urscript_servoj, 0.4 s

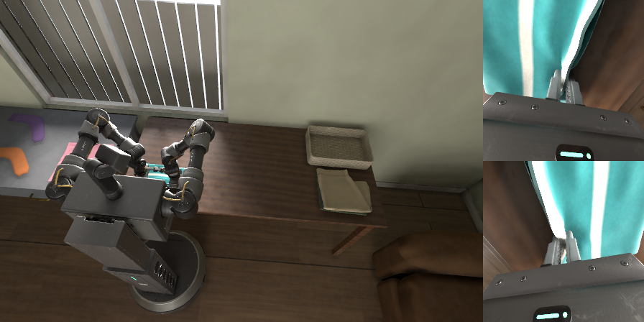R joints 97 4 -127 124 -56 -13 113, 358 -95 21, 1 0 -100, 100 0 1, 10. L joints 98 5 -127 124 -55 -13 -67, 359 99 21, 0 -1 -100, -100 -1 0, 10. Torso joints 685. Base. Camera -369 -508 1408, 57 3 -82, 10 -99 4
servoj([1.6974, 0.0741, -2.2085, 2.1670, -0.9717, -0.2281, 1.9801]) # right
rq_move(232) # right
servoj([1.7035, 0.0873, -2.2193, 2.1704, -0.9526, -0.2293, -1.1679]) # left
rq_move(232) # left
set_torso([0.685])
set_base([0.000, 0.000, 0.0000])

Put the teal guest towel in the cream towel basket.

servoj([1.7087, 0.0783, -2.2024, 2.1675, -0.9750, -0.2131, 1.9771]) # right
rq_move(243) # right
servoj([1.7155, 0.0877, -2.2143, 2.1733, -0.9588, -0.2133, -1.1685]) # left
rq_move(243) # left
set_base([0.000, 0.000, 0.0001])
